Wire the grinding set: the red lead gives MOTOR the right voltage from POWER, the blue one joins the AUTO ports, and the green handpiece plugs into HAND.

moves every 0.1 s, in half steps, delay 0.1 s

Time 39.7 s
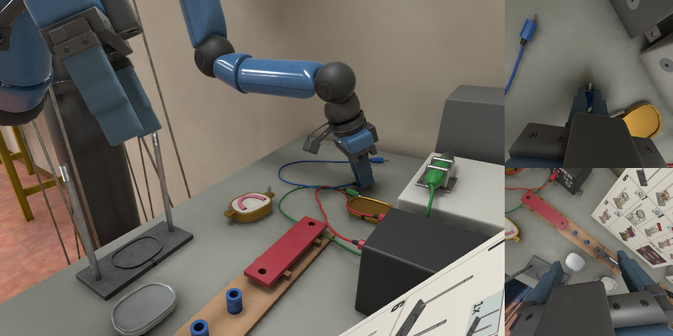C525 R472524327537591479513473405094e404523380 L560583408535593504511500401013e478520458

L522504501500514500521
L512502501
hold
hold
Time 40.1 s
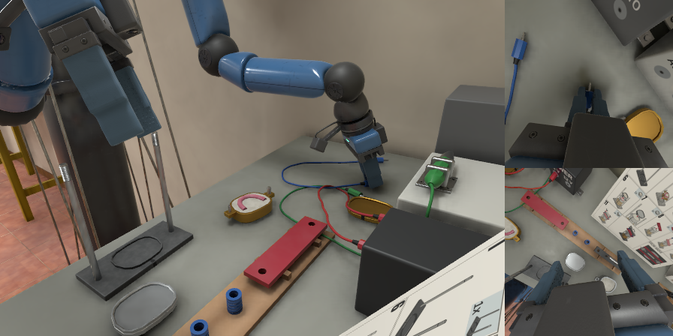C525 R471524327537591479513473405094e404523380 L563584409536593501504500400029e480520457

hold
hold
hold
hold
L497486494
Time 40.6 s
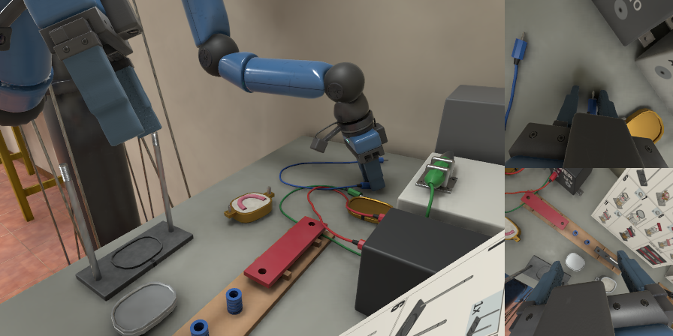C525 R471524327537591479513473405094e404523380 L563584409536593502505500400034e480520457

L493474489
L483476490500494498500
L473484491500488498500
L473492493500486500500
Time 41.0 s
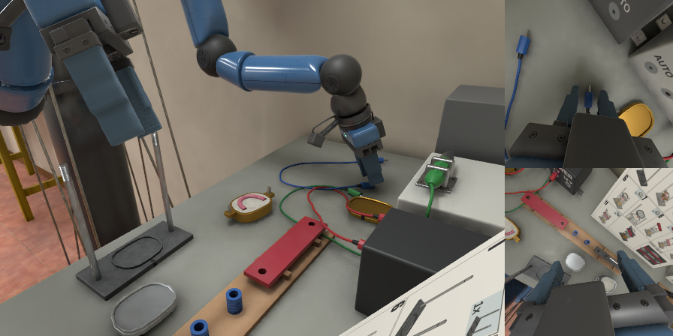C525 R472524327537591479513473405094e404523380 L559579406536593503509499400034e478520458

L479496496502490500500
L490496497
L496498500500498500500
hold
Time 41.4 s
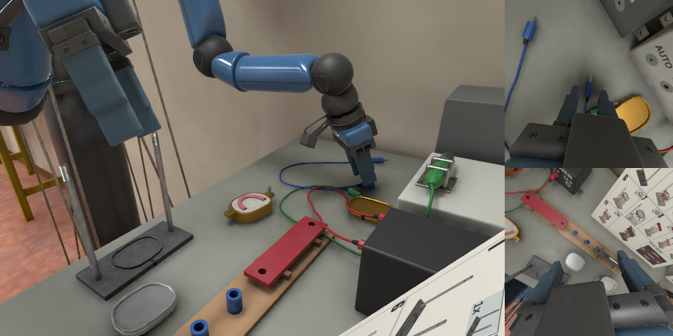C525 R471524327537591479513473405094e404523380 L557579406537593505514500401034e477520457

hold
L502512500500500502489
L504524500
L504522500
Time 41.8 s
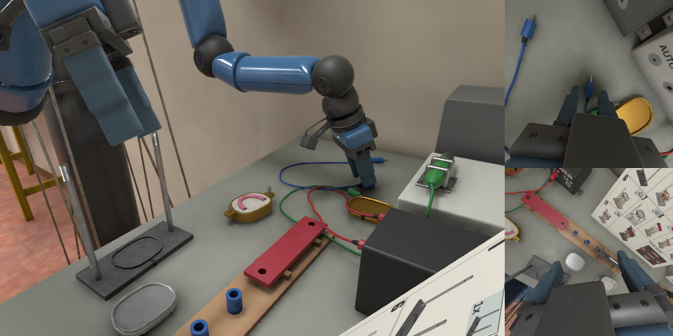C525 R471524327537591479513473405094e404523380 L557582406535593505514500401034e478520457

L504516502498500502500
L502510502
L500502500500500500500
hold
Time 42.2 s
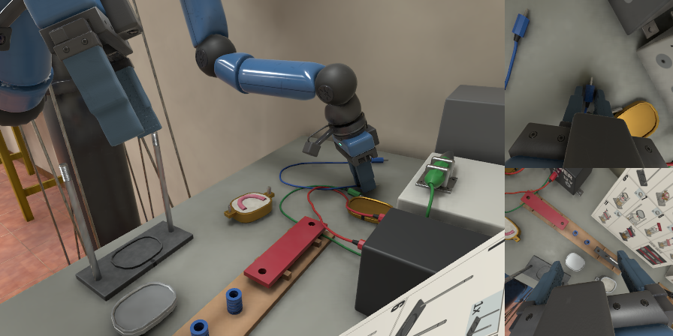C525 R472524327537591479513473405094e404523380 L558584406535594505514500401023e478520457

L498498500500500500477
hold
L500500500
hold
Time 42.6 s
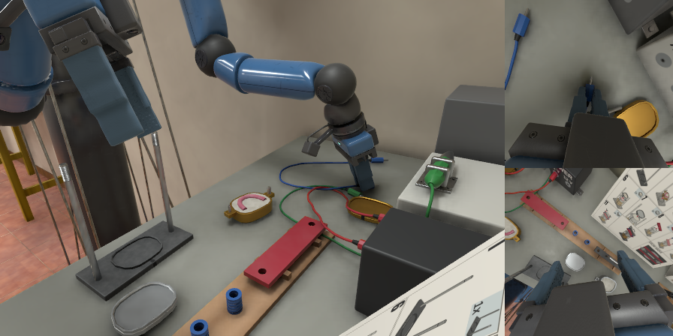C525 R471524327537591479513473405094e404523380 L557584406535594505514500401013e478520457

hold
hold
L502476500500510500500
L504452502500520498500
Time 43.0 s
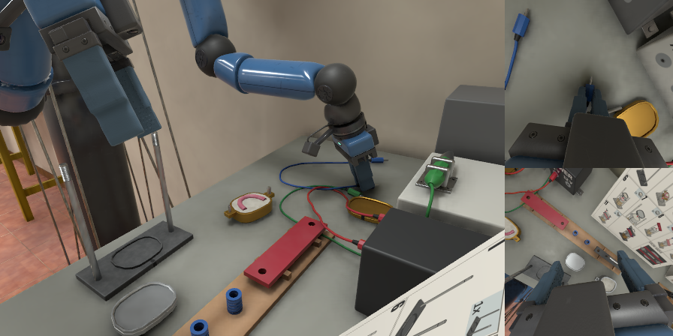C525 R472524327537591479513473405094e404523380 L558582406535594504511500401013e478520457

L511448507500528498500
L522454514500534498500
L535466520500536496500
L545480525499534494500
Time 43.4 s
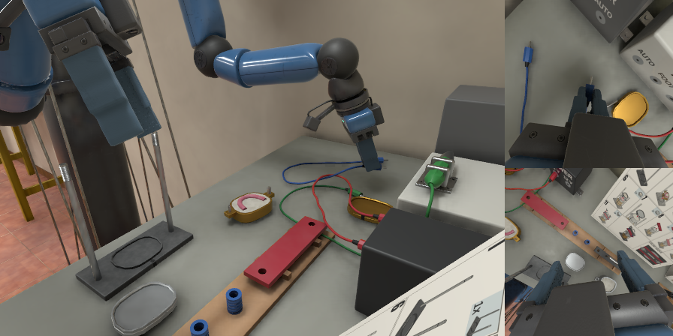C525 R471524327537591479513473405094e404523380 L562572408537593495487499401013e477521460

L550492528499534492500
L552498530499536492500
L551502526499536492500
L550504516497534494500
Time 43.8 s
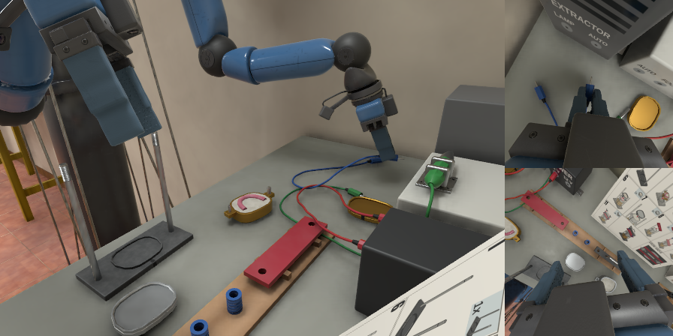C525 R472524327537591479513473405094e404523380 L574571414539591483461500408013e481520462

L547508504498532496500
L540514495500530496500
L529514490500524498500
L519510488500516500500
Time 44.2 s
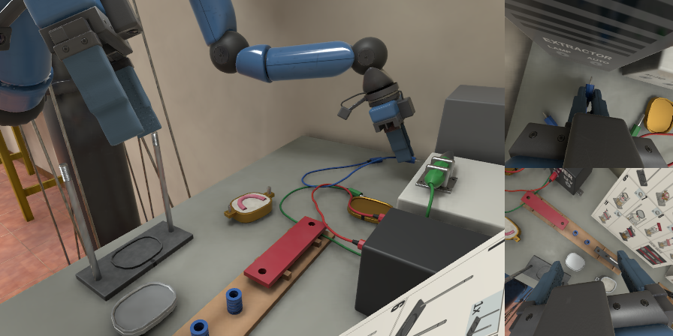C525 R472524327537591479513473405094e404523380 L583574414536590474441500419013e488518461

L507506491500508500500
hold
hold
hold
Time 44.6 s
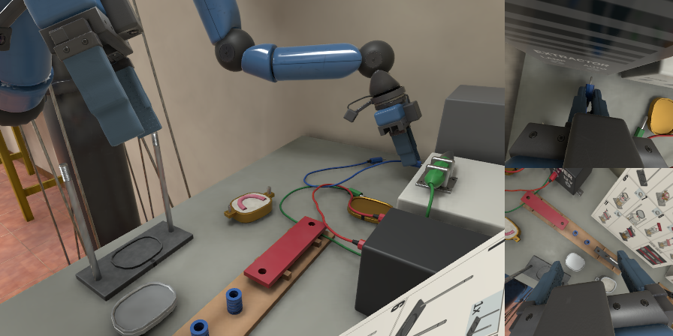C525 R472524327537591479513473405094e404523380 L584575413535590473438500421013e490518460

hold
L505500495500502500500
L511500493
L513498490
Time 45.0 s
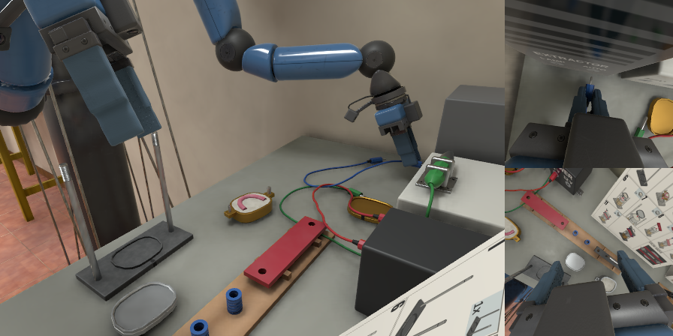C525 R471524327537591479513473405094e404523380 L585575412535590472438500422013e491517460

L513498490
L513498490500500498500
L515498488
L518496486498500496500
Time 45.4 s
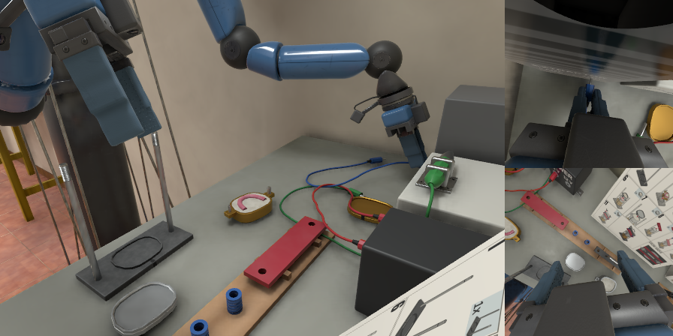C525 R471524327537591479513473405094e404523380 L587575410535590472438500422013e494516458

L522496483
L524494481498500496500
L526494483495500495500
L526494483
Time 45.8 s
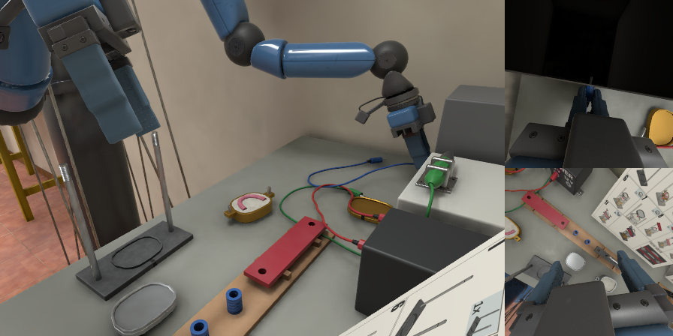C525 R471523328537590479513472405094e404523380 L589575409535590472438500422013e497514457

hold
hold
L517496490497500494500
L509496495500500496500
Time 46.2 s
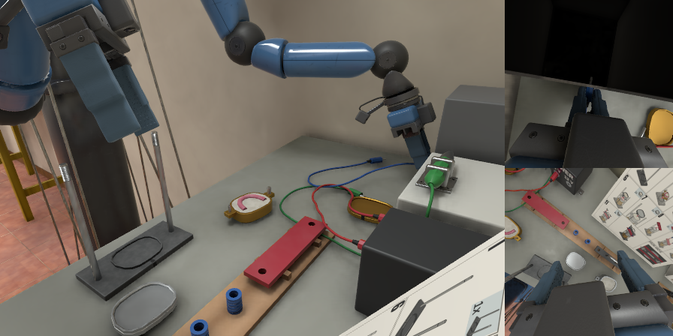C525 R471524328537590479513472405094e404523380 L589575409534590472437500422013e497514457

L502498500
L496498502500500498500
L496498502
hold
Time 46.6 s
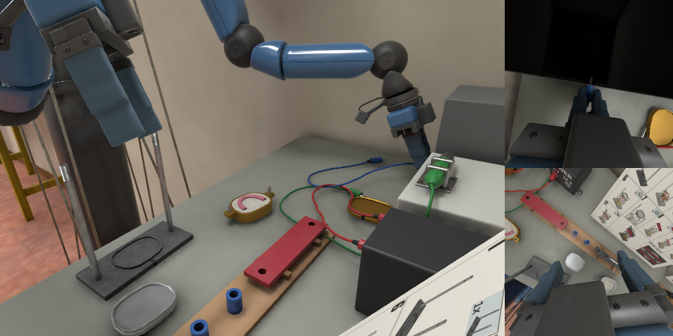C525 R472524327537591479513473405094e404523379 L589575409535589472437500422013e495515457

hold
L496498502500500502519
hold
hold
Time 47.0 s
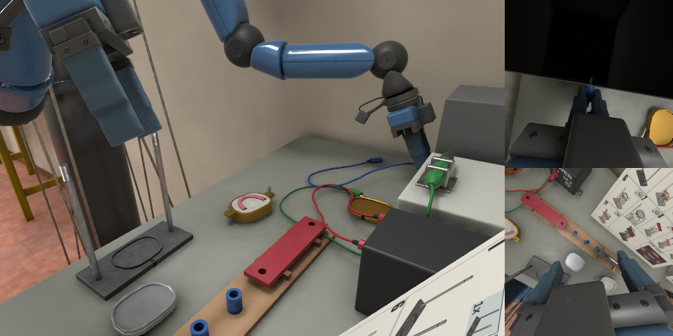C525 R472524327537591479513473405094e404523379 L589575409535590472437500422013e495515457

hold
hold
hold
L491488507500498500500
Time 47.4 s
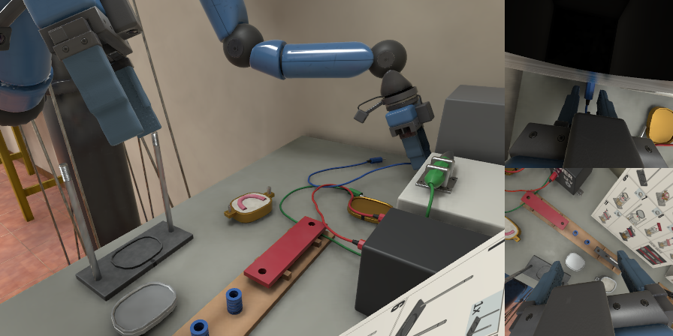C525 R471524327537591479513473405094e404523380 L588575409535590472438500422032e495515458

L476468519500496500500
L464456533500488500500
L455456544500476500500
L455468546500466500500
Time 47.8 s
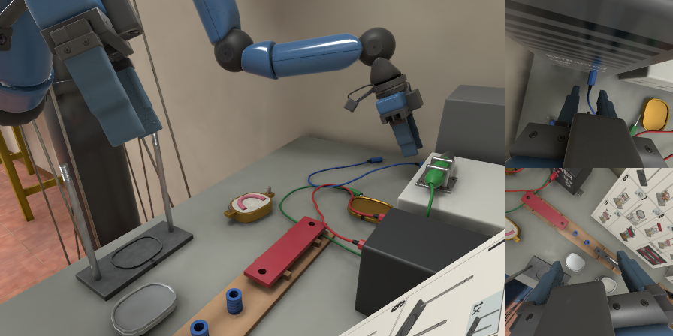C525 R472524327537591479513473405094e404523380 L581566416537590476446500416032e486519462

L463480541500462500500
L470490536500462502500
L472498534500462502500
L474502533500462502500
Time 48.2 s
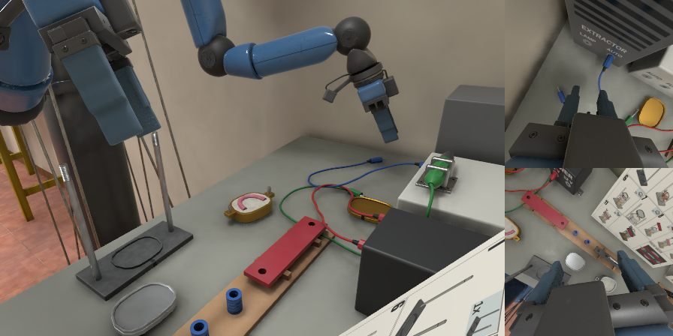C525 R471524327537591479513473405094e404523380 L574564425542590487472500404032e477521465

L474502533502462502500
L476502533502462500500
L476508533500462500500
L482518532500462500500
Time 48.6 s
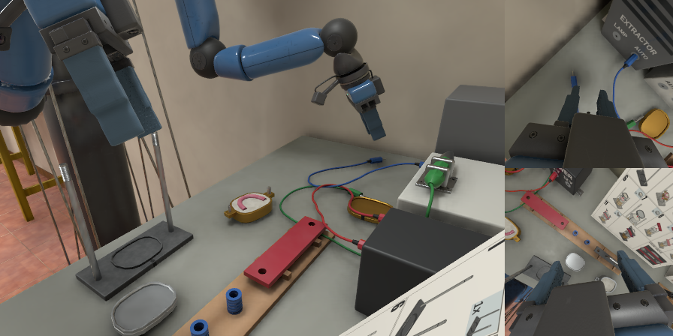C525 R471524327537591479513473405094e404523380 L568565432543590501502500400032e472522467

L490530533500464502500
L499540526500474502500
L512544515500486500500
L513534509
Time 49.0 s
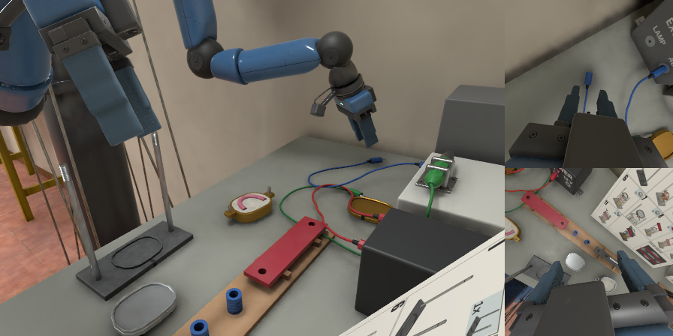C525 R471524327537591479513473405094e404523380 L567572437542590509521500402032e471522467

L506514503
hold
hold
hold
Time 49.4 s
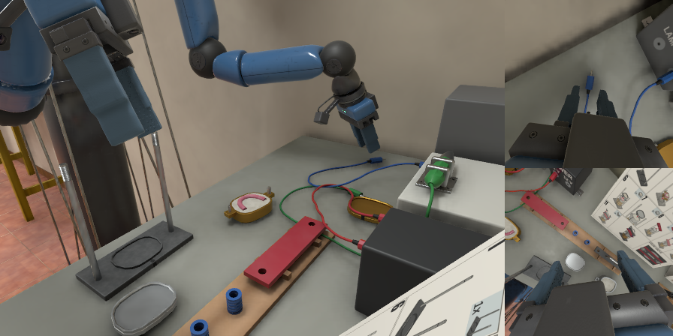C525 R471524327537591479513473405094e404523380 L569575438542590509522500402032e472522467

hold
L508518501500500500491
L514534502
L516536502
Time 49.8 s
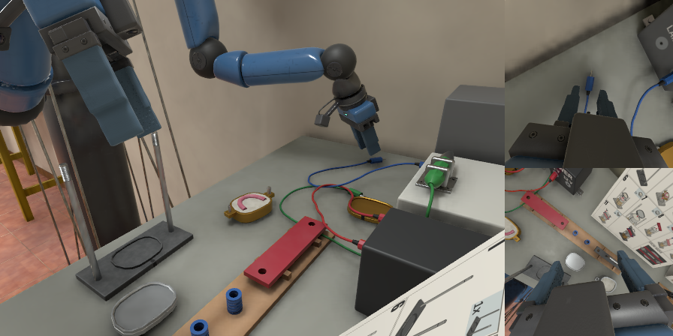C525 R471524327537591479513473405094e404523380 L570579438542590509522500402032e474522467

L514530502
L510524503
L506516503
L504506502
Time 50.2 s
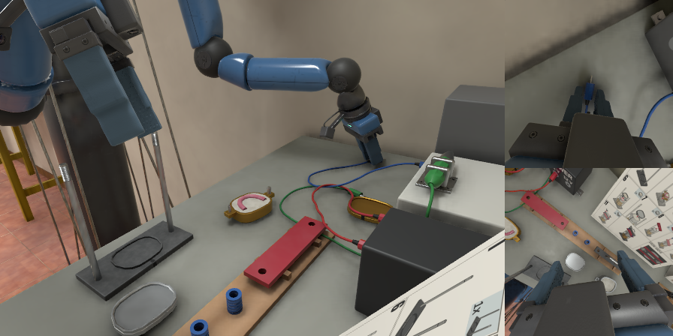C525 R472524327537591479513473405094e404523380 L573584439542590510522500402023e476522466

hold
hold
L500500500500502500477
hold
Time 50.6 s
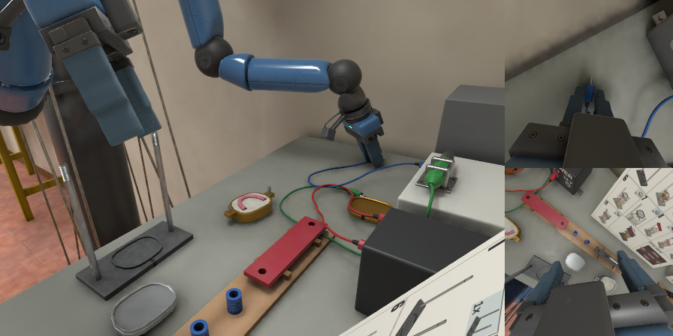C525 R471524327537591479513473405094e404523380 L573584439542590509521500402023e476522466

hold
hold
hold
hold
L500472498500506500500
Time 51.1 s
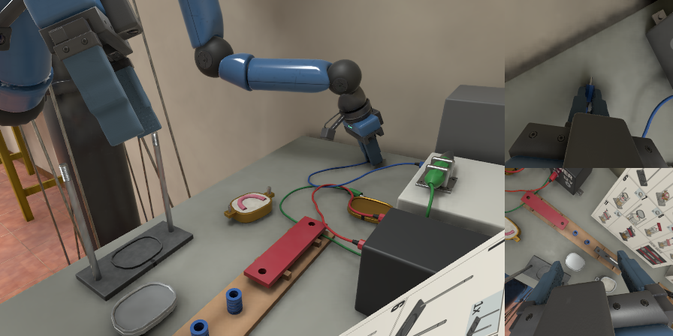C525 R471524327537591479513473405094e404523380 L573584439542590509521500402014e476522466

L500444496500514500500
L497426488500524500500
L493424477500530500500
L489444457500532500500
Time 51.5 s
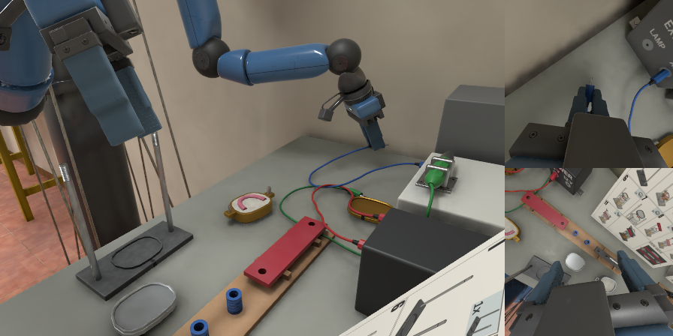C525 R471524327537591479513473405094e404523380 L573570436543590502504500400014e474522467

L485470439500534500500
L481488426500534500500
L480496418500534500500
L478500416500534500500
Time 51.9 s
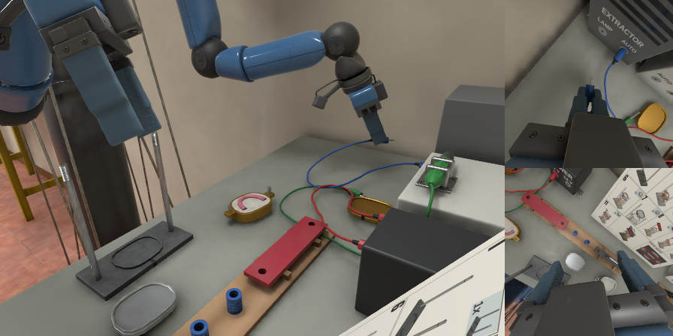C525 R472524327537591479513473405094e404523380 L568566420542590491478500402014e475522465

L478500418500534500500
L485506421498536502500
L493514428498534502500
L507526439498532500500
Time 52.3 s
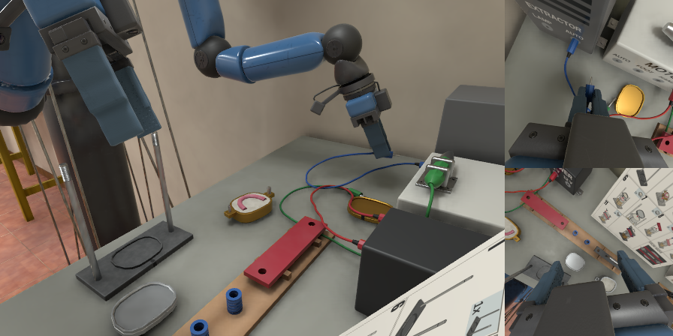C525 R471524327537591479513473405094e404523380 L565567403538591480453500411014e478521460

L516534452500528500500
L520534467500522500500
L518528480500516500500
L511514491
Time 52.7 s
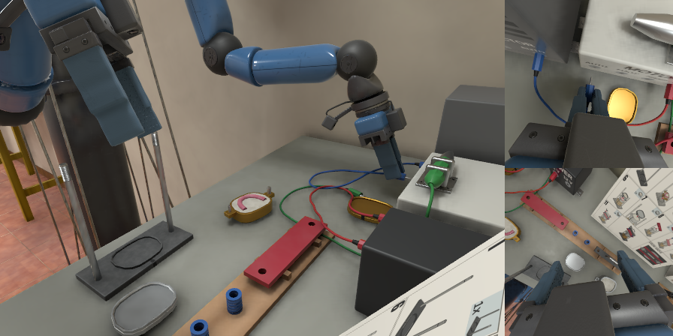C525 R472524327537591479513473405094e404523380 L569575394533591474439500421014e484519456

hold
hold
hold
hold
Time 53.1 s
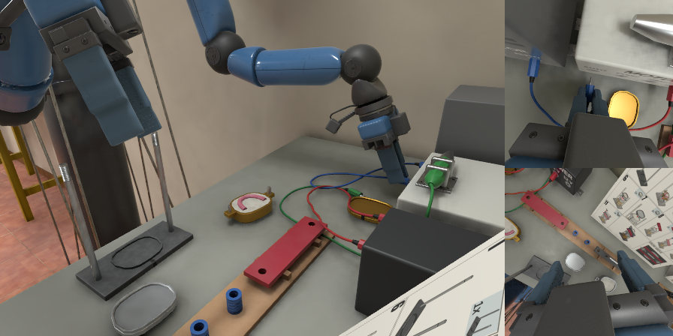C525 R471524327537591479513473405094e404523380 L569575394533591474438500421014e484518456

hold
L506500497500502500500
L509500493
L511500491
L511500491
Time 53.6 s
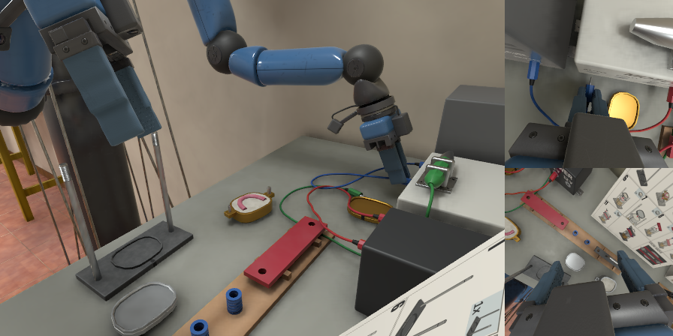C525 R472524327537591479513473405094e404523380 L570575393533591474437500422014e486518455

L513498490498500498500
L515498488
L518496486498500496500
L524496483
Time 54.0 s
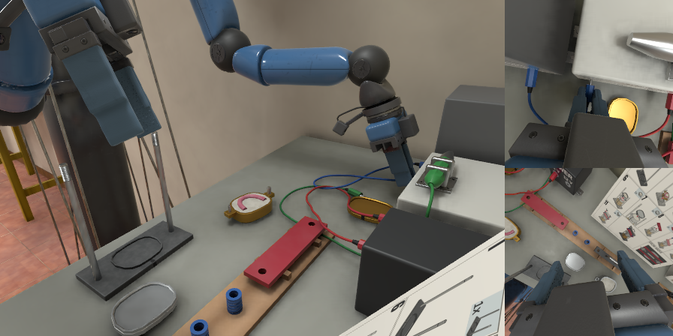C525 R471524327537591479513473405094e404523380 L573575391533590473437500422014e489516453

L526494481498500496500
L528494481495500495500
L526494481
hold
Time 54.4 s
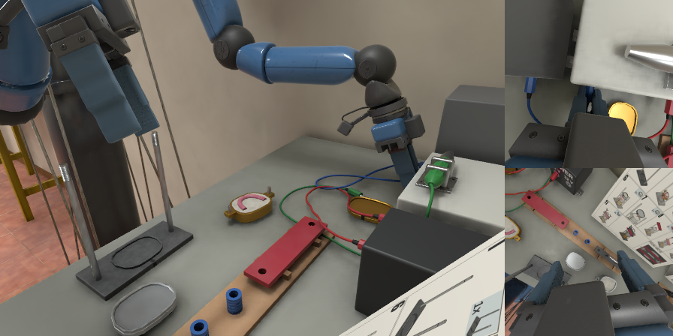C525 R471523328537590479513472405094e404523380 L574575390533591473437500422014e491515451

hold
hold
L519496488495500495500
L509496495497500494500
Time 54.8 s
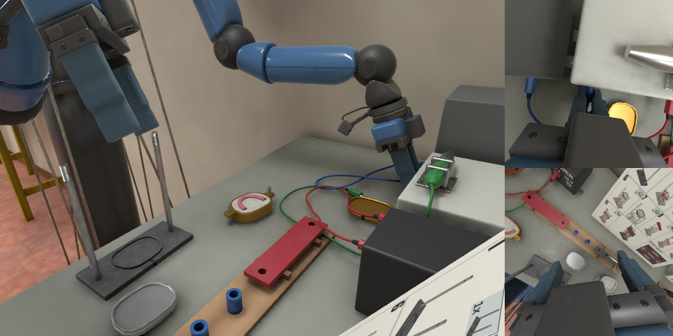C525 R471523328537590479513472405094e404523380 L574575390533591473437500422014e491515451

L502498500498500496500
L496498502500500498500
L496498502500500500500
L496498502
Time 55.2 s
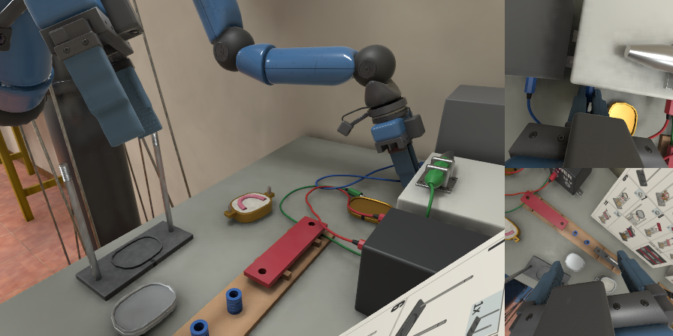C525 R472524327537591479513473405094e404523379 L574575390533590473437500422014e489516452

hold
hold
L496498502500500500518
hold
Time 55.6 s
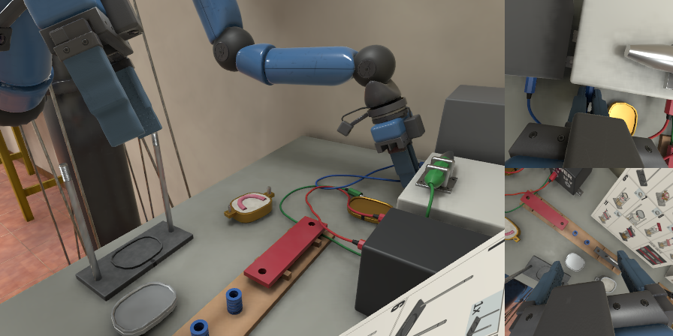C525 R472524327537591479513473405094e404523379 L574575390533590473437500422014e489516452

hold
L495498505
hold
hold
L498498502
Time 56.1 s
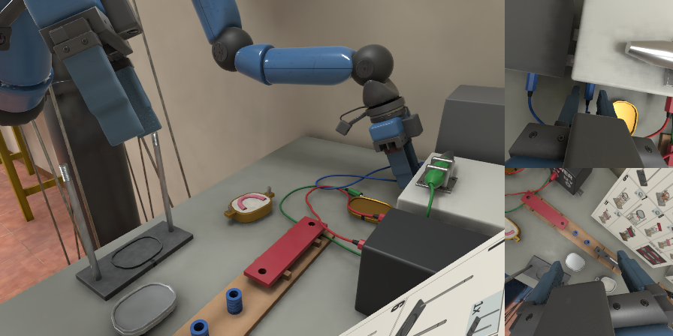C525 R471524327537591479513473405094e404523380 L573575391533590473437500422032e489516453

L485480510
L470462522500502500500
L449452532500508500500
L431454543500514500500
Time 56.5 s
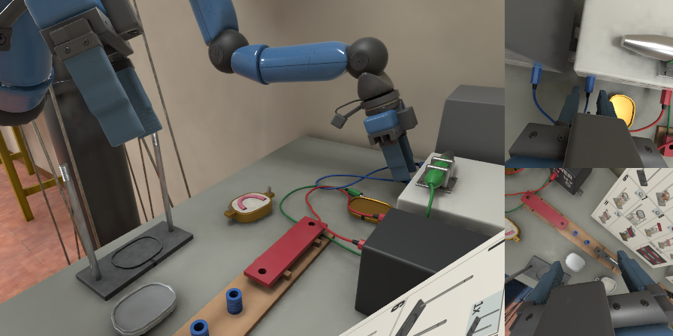C525 R472524327537591479513473405094e404523380 L569569394533590473436500423032e482519458

L417470546500522500500
L412492543502526502500
L425522527502526502500
L445546513500524502500
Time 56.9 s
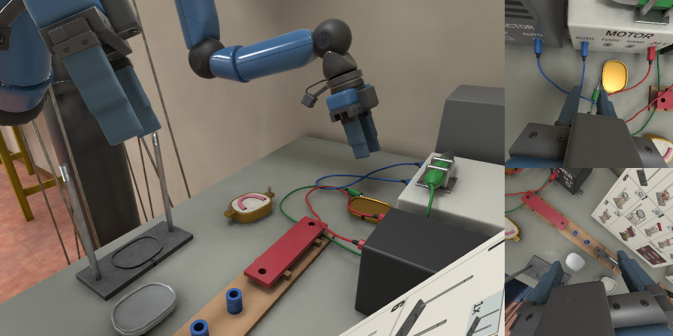C525 R471524327537591479513473405094e404523380 L551565404528591468424500435032e468523468

L474552499500514502500
L499542492
L505522491
hold
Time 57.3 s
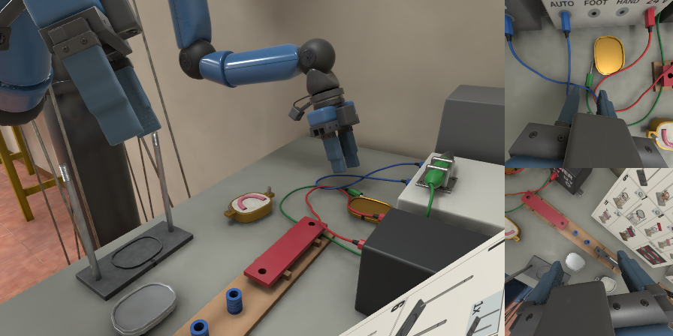C525 R471524327537591479513473405094e404523380 L547574403524591466419500441032e467523469

L500500500
hold
L502500500500500500490
L507504491
